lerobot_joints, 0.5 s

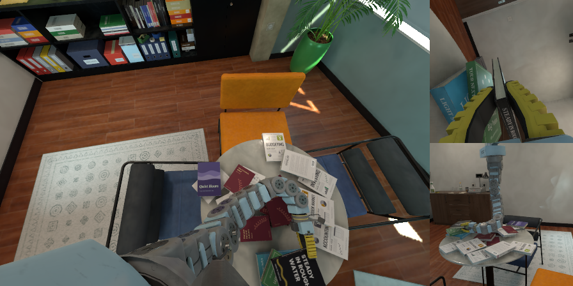R joints 29 9 -7 13 84 37 14, 388 -402 865, -66 -75 -5, -4 -3 100, 13. Torso joints 287. Base. Camera 261 40 1611, 27 26 -93, 70 -71 0
{"j1.pos": 29.3, "j2.pos": 8.7, "j3.pos": -7.5, "j4.pos": 12.7, "j5.pos": 83.7, "j6.pos": 36.7, "j7.pos": 14.4, "grip.pos": 14, "t1.pos": 287.2, "forward.pos": 0.0, "left.pos": 0.0, "turn_left.pos": 0.0}

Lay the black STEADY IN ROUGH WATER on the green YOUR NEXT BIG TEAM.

{"j1.pos": 30.0, "j2.pos": 9.0, "j3.pos": -7.7, "j4.pos": 11.6, "j5.pos": 84.7, "j6.pos": 36.7, "j7.pos": 17.5, "grip.pos": 4, "t1.pos": 287.3, "forward.pos": 0.0, "left.pos": -0.1, "turn_left.pos": 0.0}
